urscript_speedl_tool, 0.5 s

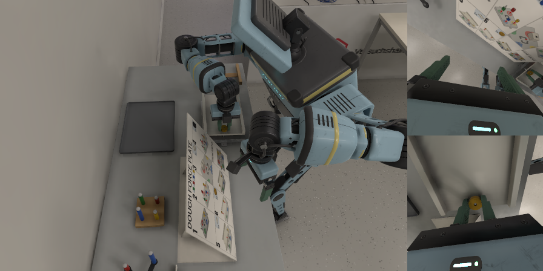R 79 930 804, 0 100 1, 99 0 13, 27. L 134 718 429, 0 100 0, -37 0 93, 110. Base. Camera 1006, -1 77 63, 100 1 0

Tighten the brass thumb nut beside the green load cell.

speedl(in_tool([-0.001, -0.001, 0.000, -0.01, 0.01, 2.03]), a=5) # right
rq_move(255) # right
speedl(in_tool([0.000, 0.000, 0.000, 0.00, 0.00, 0.00]), a=5) # left
rq_move(0) # left
set_base([0.000, 0.000, 0.000])
